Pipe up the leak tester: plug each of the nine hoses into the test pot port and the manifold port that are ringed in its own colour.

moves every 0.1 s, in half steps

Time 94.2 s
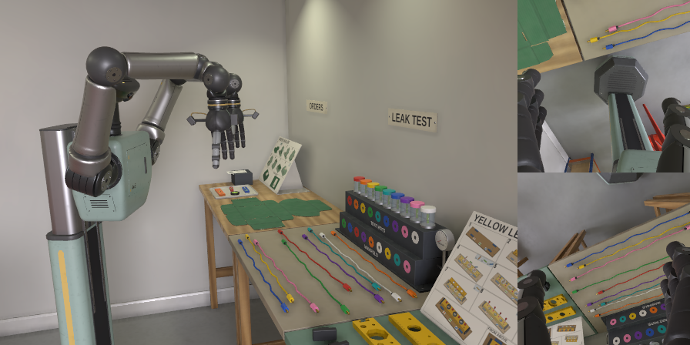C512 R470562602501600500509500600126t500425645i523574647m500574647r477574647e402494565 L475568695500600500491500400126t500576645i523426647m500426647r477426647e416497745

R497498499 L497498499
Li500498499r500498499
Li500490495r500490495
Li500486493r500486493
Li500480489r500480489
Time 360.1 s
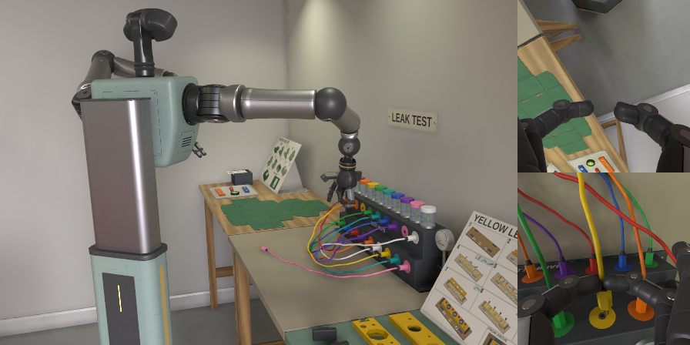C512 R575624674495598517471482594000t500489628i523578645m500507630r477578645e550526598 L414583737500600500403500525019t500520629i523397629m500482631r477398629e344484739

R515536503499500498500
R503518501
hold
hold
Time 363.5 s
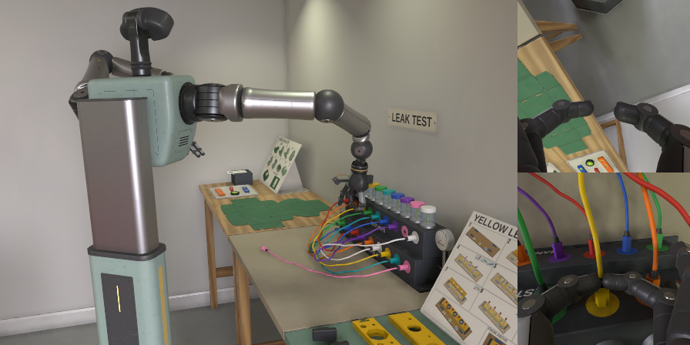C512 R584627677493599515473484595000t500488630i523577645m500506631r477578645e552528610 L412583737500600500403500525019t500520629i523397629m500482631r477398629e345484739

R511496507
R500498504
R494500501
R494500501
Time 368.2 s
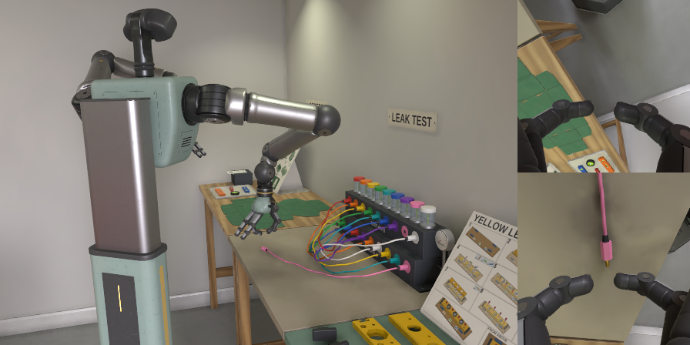C512 R500647671496600497415495448020t500480629i523603629m500518630r477603629e551540630 L414583737500600500403500525019t500520629i523397629m500482631r477398629e344484739

R502530480500498500500
R502538476
R504544475
R502542476
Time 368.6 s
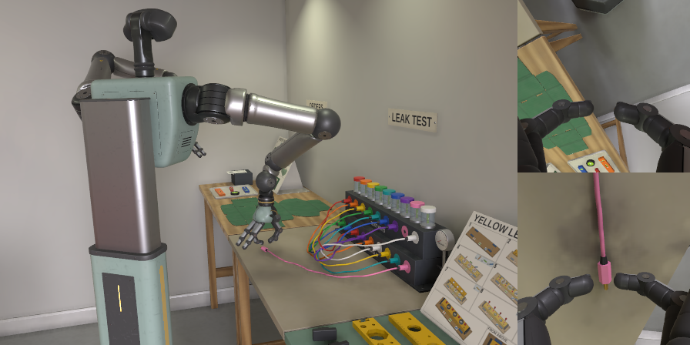C512 R501656667496600497415495448020t500480629i523603629m500518630r477603629e551543627 L414583737500600500403500525019t500520629i523397629m500482631r477398629e344484739

R500532484
R499522494t500502500m500498500
R498512501t500506500m500495500
R497506499
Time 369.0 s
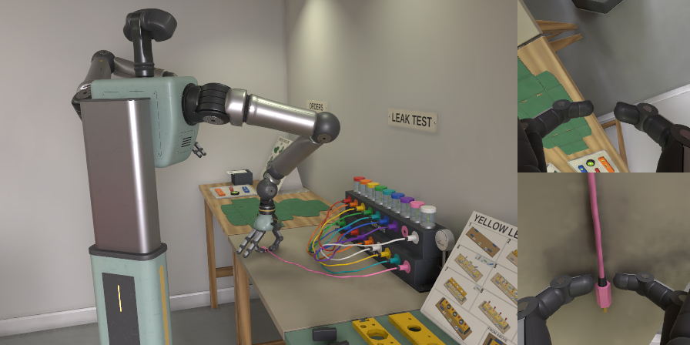C512 R502661665496600497415495448016t500482629i523603629m500516630r477603629e550545627 L414583737500600500403500525019t500520629i523397629m500482631r477398629e344484739

R497504499m500495500
Rt500503501m500495500
R496502498t500500499m500496498r500499501
R496504498t500505497i500497503m500488493r500495504
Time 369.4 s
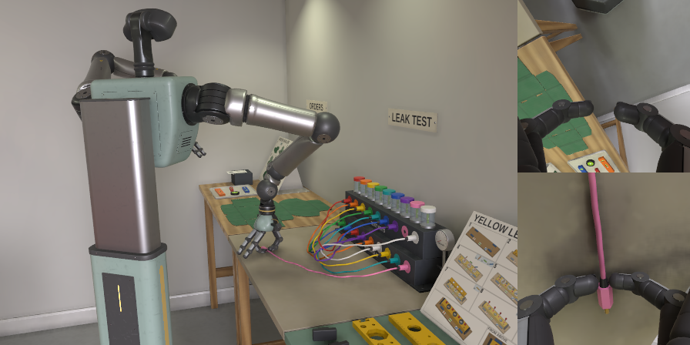C512 R502661665496600497415495448009t500486628i523603629m500513631r477603629e550545627 L414583737500600500403500525019t500520629i523397629m500482631r477398629e344484739

R496506498t500509493i500494505m500482487r500494505
R496502498t500512494i500492506m500482488r500494505
R496492498i500493505m500484490r500494505
R496482498i500494505r500494505
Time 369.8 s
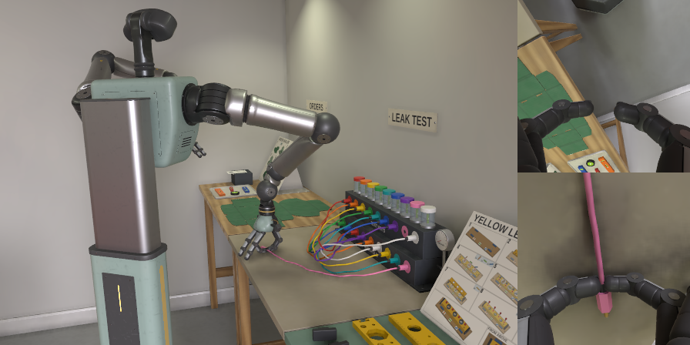C512 R502662665496600497415495448002t500488626i523595635m500507628r477596634e550546627 L414583737500600500403500525019t500520629i523397629m500482631r477398629e344484739

R497470499t500511495i500493504m500483490r500493505
R499460498i500493504m500482489r500493504
R500454500t500511494i500493504r500494504
R497452499t500512494i500493504m500481488r500493504
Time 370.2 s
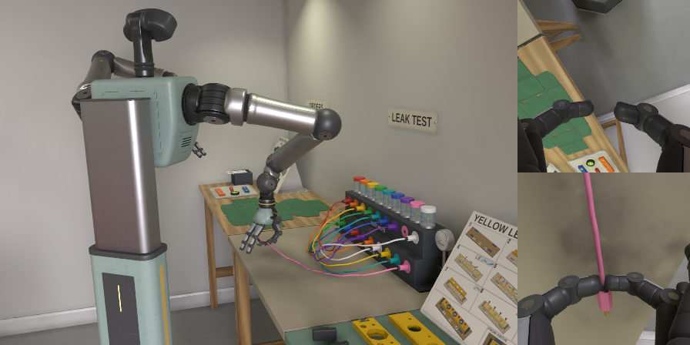C512 R502654665496600497415495448001t500489627i523588640m500508629r477588640e551542624 L414583737500600500403500525019t500520629i523397629m500482631r477398629e344484739

R497458499500500500500i500493504r500493504
R497466499i500493504r500496502
R499480498t500512493i500494503m500480487r500497502
Rr500497501
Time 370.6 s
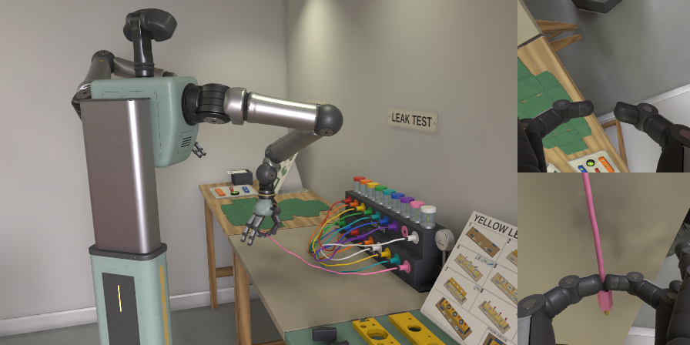C512 R502647665496600497415495448001t500489628i523580644m500508630r477583643e552539622 L414583737500600500403500525019t500520629i523397629m500482631r477398629e344484739

hold
R497498499
R499496498t500513492m500480486r500498501
R503484494500502500500
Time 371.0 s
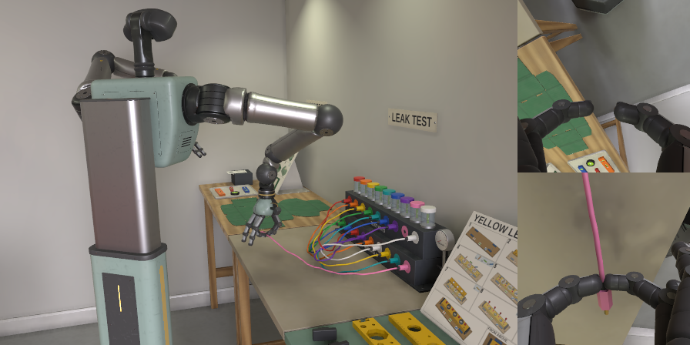C512 R502647665496600497415495448001t500489628i523578645m500508630r477579644e552539622 L414583737500600500403500525019t500520629i523397629m500482631r477398629e344484739

R508468486500508500500
R517448474501520502500
R529432462499530503500
R545428450499544503500
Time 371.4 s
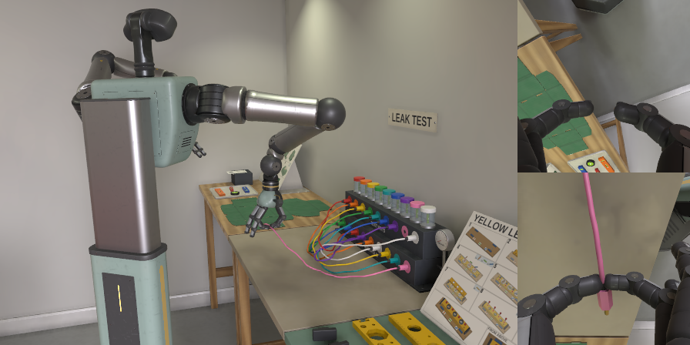C512 R506636660494600498409494460001t500489628i523578645m500508630r477578645e552532610 L414583737500600500403500525019t500520629i523397629m500482631r477398629e344484739

R560430441499554503500
R568436430498556504500
R571446423498556504500e441466365
R570456417499556503500e426476367
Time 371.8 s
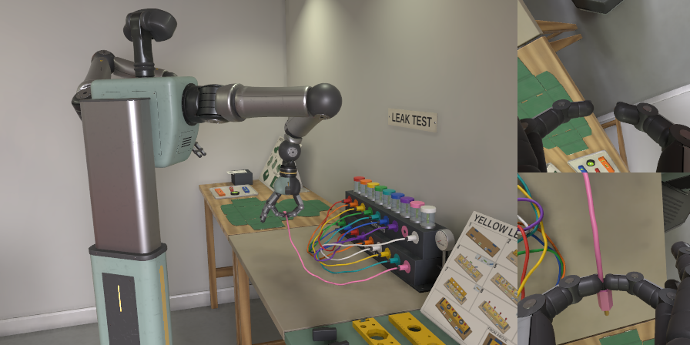C512 R521622645491600500400491501000t500489628i523578645m500508630r477578645e542522579 L414583737500600500403500525019t500520629i523397629m500482631r477398629e344484739

R567464414501558502500e418480386
R571474412499558503500e425470408
R577480415500556504500e436458435
R585482415501556502500e444462452
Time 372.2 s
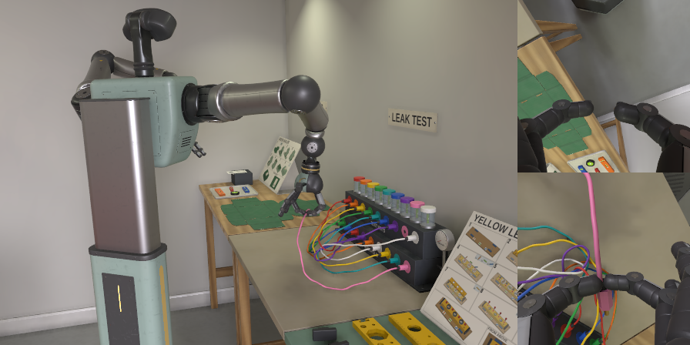C512 R537616626489599506411487543000t500489628i523578645m500508630r477578645e525515558 L414583737500600500403500525019t500520629i523397629m500482631r477398629e344484739

R588484420501556502500e456482465
R591488426501556502500e471498478
R595490432503556501500e484502489
R600492445503556501500e508508505
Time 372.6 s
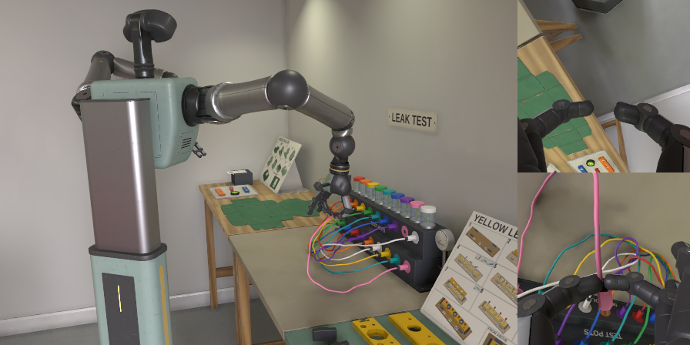C512 R558614610490599512437484576000t500489628i523578645m500508630r477578645e518513552 L414583737500600500403500525019t500520629i523397629m500482631r477398629e344485739

R609498457502556499500e524510516
R613510475502546499500e543516533
R613520487500536500500e558524547
R593538496500522500500
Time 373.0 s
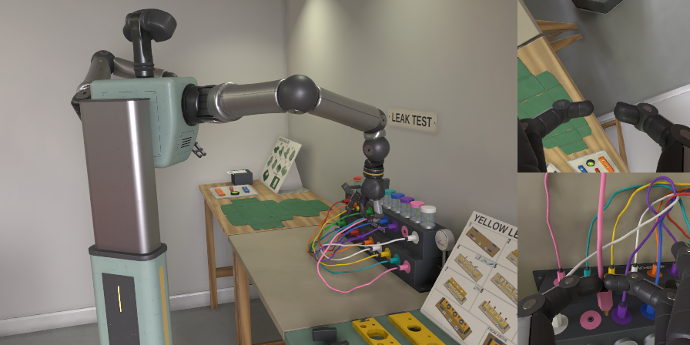C512 R584616604494598517469482593000t500489628i523578645m500508630r477578645e527517559 L414583737500600500403500525019t500520629i523397629m500482631r477398629e344484739

R564554499
R538552501
R517536501
R504516500
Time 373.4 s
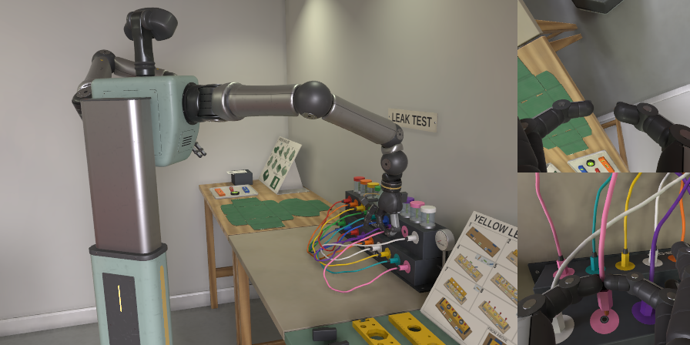C512 R594627604495598517472482594000t500489628i523578645m500508630r477578645e535521568 L414583737500600500403500525019t500520629i523397629m500482631r477398629e344484739

hold
hold
R497500499
hold
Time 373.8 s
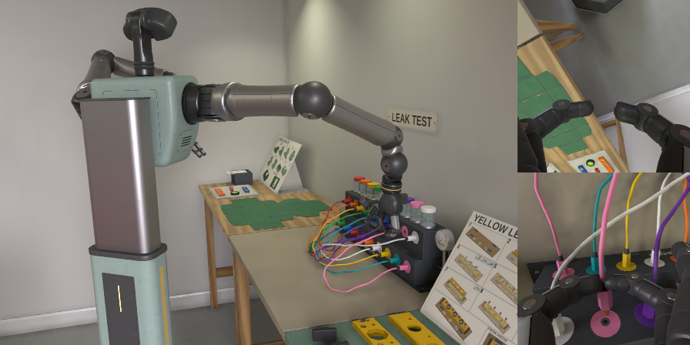C512 R594627604495598517472482594000t500489628i523578645m500508630r477578645e535521569 L414583737500600500403500525019t500520629i523397629m500482631r477398629e344484739

hold
R507496500
R515496503
R515498503
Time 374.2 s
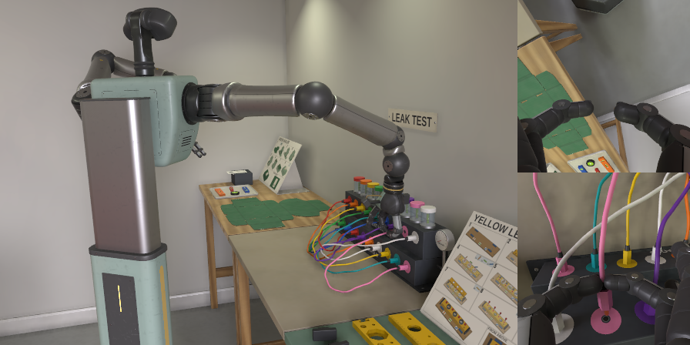C512 R596627605495598517472482594000t500489628i523578645m500508630r477578645e537521570 L414583737500600500403500525019t500520629i523397629m500482631r477398629e344484739

R513500502
R510500501
R507502500
R504500502
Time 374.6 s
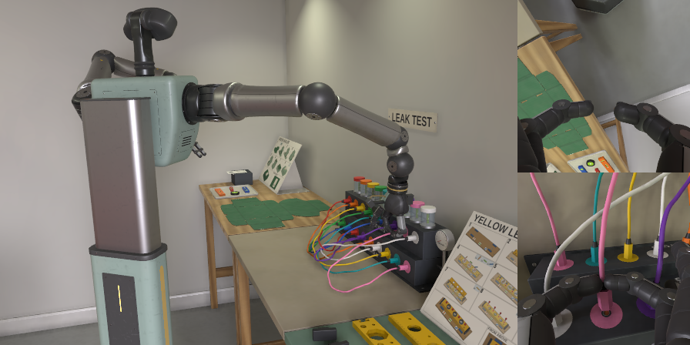C512 R599628605495598517472482594000t500489628i523578645m500508630r477578645e538522573 L414583737500600500403500525019t500520629i523397629m500482631r477398629e344484739

R503496505
R507494508498500501500
R512494512
R517494513
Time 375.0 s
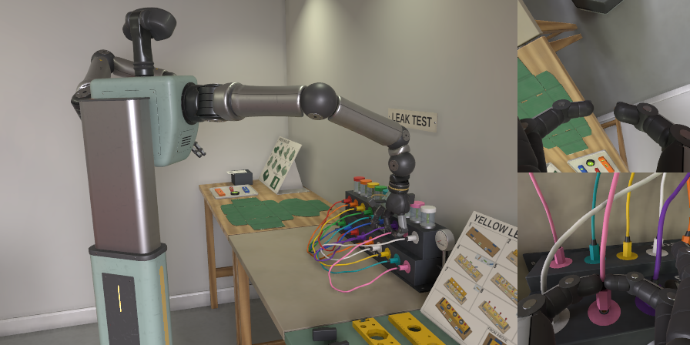C512 R601628606495599516472483595001t500489628i523578645m500508630r477578645e540522576 L413583737500600500403500525019t500520629i523397629m500482631r477398629e344484739

R519492509
R525492511
R530494512
R534496515
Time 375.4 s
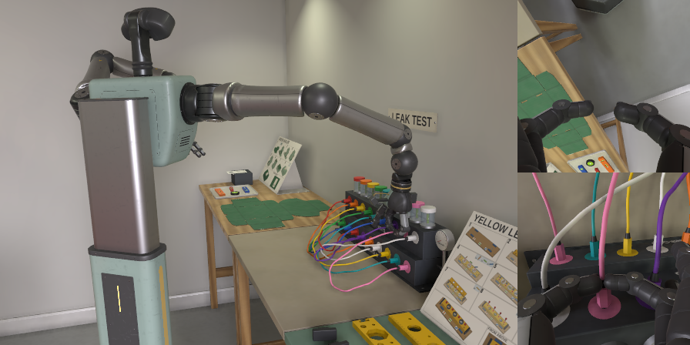C512 R602627606493599515473483595001t500489629i523578645m500508630r477578645e542522579 L413582737500600500403500525019t500520629i523397629m500482631r477398629e345484740

R537496520
R536496521t500514491m500479485
R537492523
R538488522
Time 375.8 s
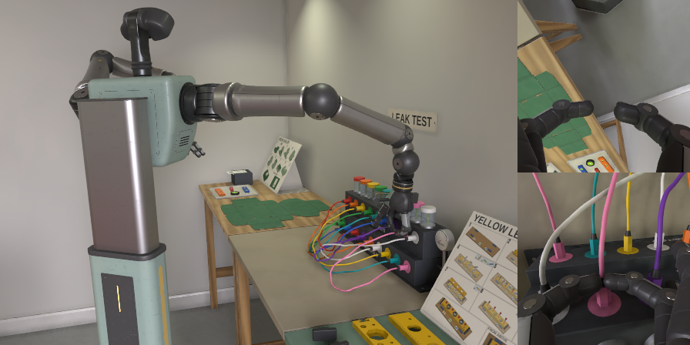C512 R603627606493599515473484595001t500489630i523578645m500507632r477578645e543523581 L413582737500600500403500525019t500520629i523397629m500482631r477398629e345484740

R536488518t500515490m500478483
R524494514
R509498511t500516489m500477482
R500500507
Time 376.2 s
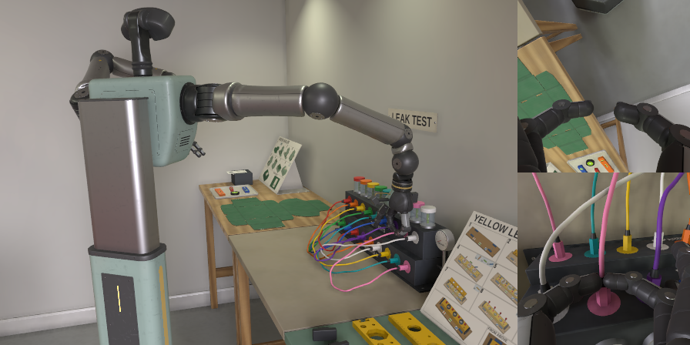C512 R603627606494599515473484595000t500489630i523578645m500507632r477578645e542522579 L413582737500600500403500525019t500520629i523397629m500482631r477398629e345484739

R493502504
R493500504e496506493
R494500506
hold
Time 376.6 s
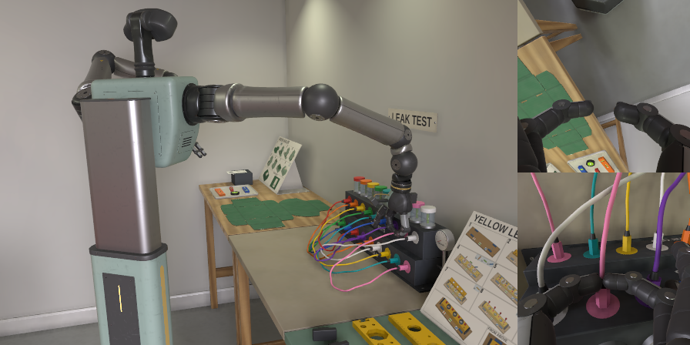C512 R602627607495599516472483595000t500489630i523578645m500507632r477578645e541523576 L414583737500600500403500525019t500520629i523397629m500482631r477398629e345484739

hold
R497498502m500478483
R498498501t500510492i500506497m500485488r500506497
Rt500500497i500514492m500499495r500517490
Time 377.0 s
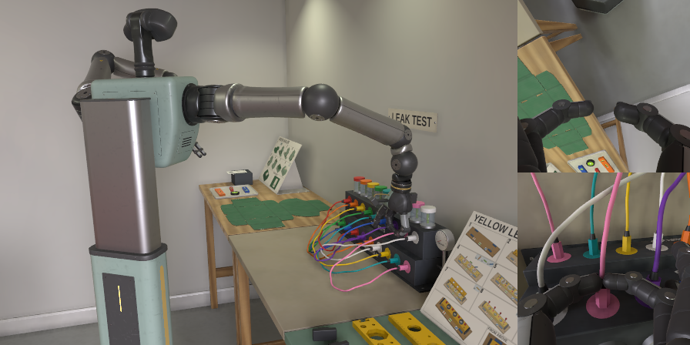C512 R602627607495599516472483595000t500489630i523579645m500507632r477579645e541523577 L414583737500600500403500525019t500520629i523397629m500482631r477398629e344484739

R498494501t500492500i500518490m500509499r500518489
R496478500t500491500i500517489m500511499
R493458500t500491500i500513490m500511501r500512491
R484436496t500495500m500506501
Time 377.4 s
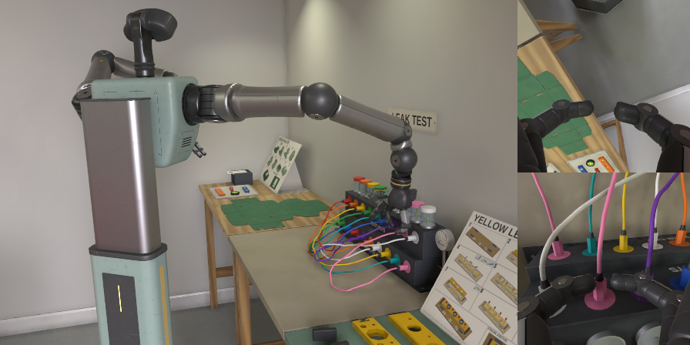C512 R602623607495599516472483594017t500481629i523598633m500516630r477597634e540521575 L414583737500600500403500525019t500520629i523397629m500482631r477398629e344484739

R466418494t500499500m500502501
R426430493t500501500e449462437
R388450492t500500499i500501499m500501500e429450423
R367466490t500496500m500504500e417456422
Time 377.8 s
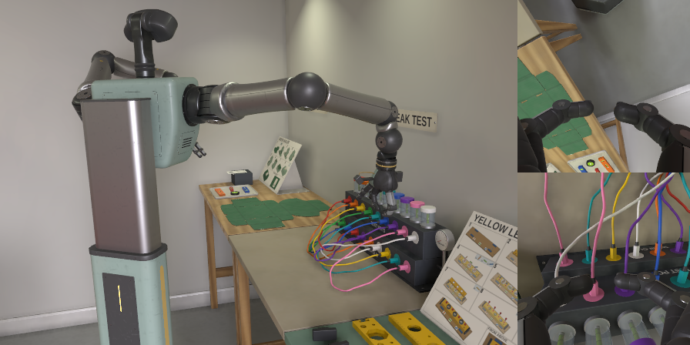C512 R587609605495599516472484595020t500480629i523602629m500518631r477602629e528513561 L414583737500600500403500525019t500520629i523397629m500482631r477398629e344484739

R361478494t500492500m500507500e413472428
R374488495t500489502m500510500e424492443
R398490497t500488502m500511501
R424494496t500489504m500511504
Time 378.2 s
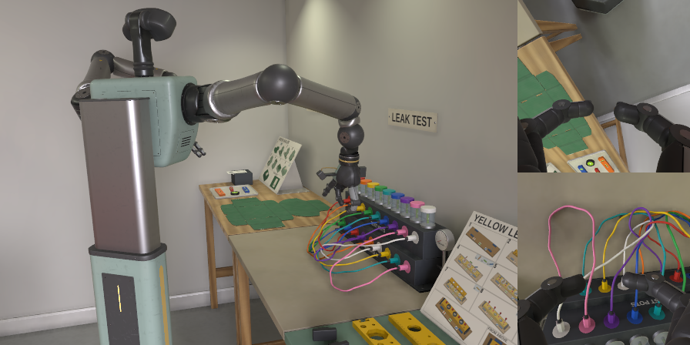C512 R561605604496599516472484595039t500471630i523602629m500528631r477602629e511509548 L413582737500600500403500525019t500520629i523397629m500482631r477398629e344484739

R450496497
R473496497
hold
R497498499
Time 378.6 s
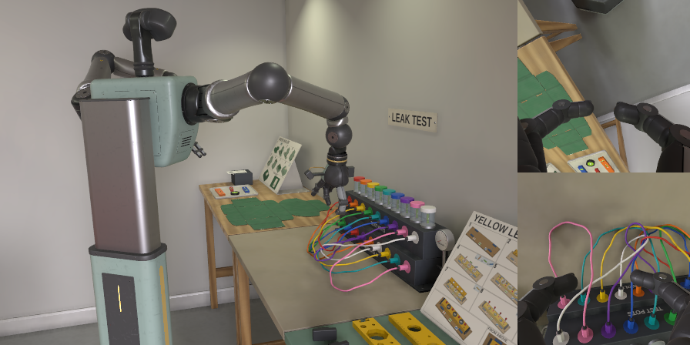C512 R554605604495599516472483594054t500464633i523602629m500535635r477602629e506508545 L414583737500600500403500525019t500520629i523397629m500482631r477398629e345484739

hold
hold
hold
hold
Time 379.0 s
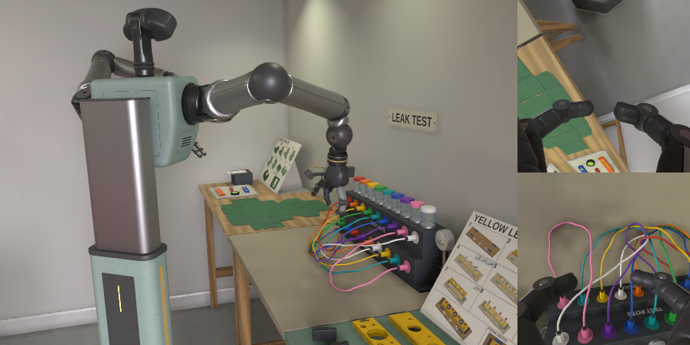C512 R554605604495599516472483594054t500464633i523602629m500535635r477602629e506508546 L414583737500600500403500525019t500520629i523397629m500482631r477398629e344484739

hold
hold
hold
hold
